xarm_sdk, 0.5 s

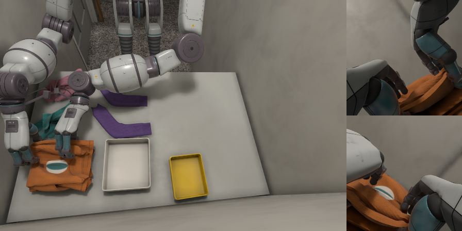R 706 -432 80, 23 -2 -97, 97 -6 23, 42, tips 21 27 153, 30 89 155, 6 89 154. L 713 -309 85, 63 -10 -77, -76 13 -64, 42, tips 21 -26 153, 30 -89 155, 6 -89 155. Base. Camera 933 -42 822, -40 18 -90, 14 98 13
right.set_servo_cartesian([706.5, -431.9, 80.3, 166.9, 0.5, 86.1])
right.set_gripper_position(301)
right.move_thumb(21.5, 26.6, 153.1)
right.move_index(29.8, 89.1, 154.7)
right.move_middle(5.8, 89.1, 154.5)
left.set_servo_cartesian([712.6, -309.3, 84.8, -140.1, 0.3, -99.7])
left.set_gripper_position(302)
left.move_thumb(21.3, -26.4, 153.2)
left.move_index(29.8, -89.2, 154.8)
left.move_middle(5.8, -88.9, 154.6)
base.move(0.0, 0.0, 0.0)

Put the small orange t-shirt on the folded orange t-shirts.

right.set_servo_cartesian([707.9, -431.7, 84.2, 170.1, 0.3, 86.1])
right.set_gripper_position(297)
right.move_thumb(21.8, 26.6, 153.0)
right.move_index(29.8, 88.7, 154.7)
right.move_middle(5.8, 89.8, 154.6)
left.set_servo_cartesian([713.9, -309.3, 89.1, -143.6, 0.4, -99.7])
left.set_gripper_position(297)
left.move_thumb(21.2, -27.2, 153.2)
left.move_index(29.8, -89.0, 154.9)
left.move_middle(5.8, -89.1, 154.8)
